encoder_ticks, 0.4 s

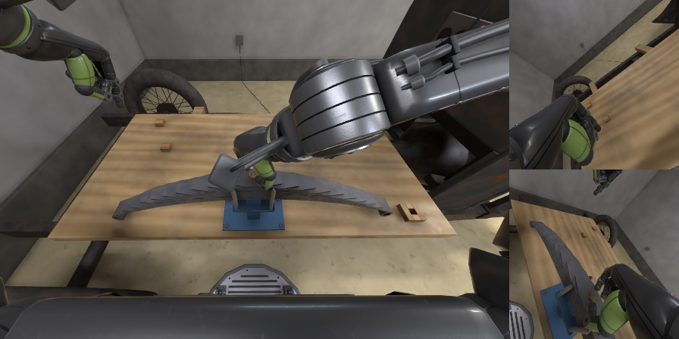R joints 125 29 -92 136 86 -69 79, 299 3 184, -1 -1 -100, 81 58 -1, 13, tips 17 27 106, 17 67 108, 7 43 74, -10 41 65, -22 39 59. L joints 117 67 -77 118 88 -96 51, 414 276 280, 0 0 -100, -100 -1 0, 0, tips 21 -44 80, 17 -48 124, 6 -44 74, -10 -40 66, -23 -38 60. Torso joints 305. Base. Head 0 52. Camera 96 1 467, 61 0 -79, 0 -100 0
3465,2377,1005,3601,3025,1267,2944,13,17,27,106,17,67,108,7,43,74,-10,41,65,-22,39,59,3384,2808,1172,3391,3053,961,2631,0,21,-44,80,17,-48,124,6,-44,74,-10,-40,66,-23,-38,60,305,0,0,2048,2046,2640

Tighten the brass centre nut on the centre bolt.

3311,2473,1072,3513,3218,1402,2257,13,17,27,106,17,67,108,7,43,75,-10,41,65,-21,39,59,3384,2808,1172,3391,3053,961,2630,0,21,-44,80,17,-48,124,6,-43,75,-10,-40,66,-22,-38,60,306,0,0,2048,2045,2640
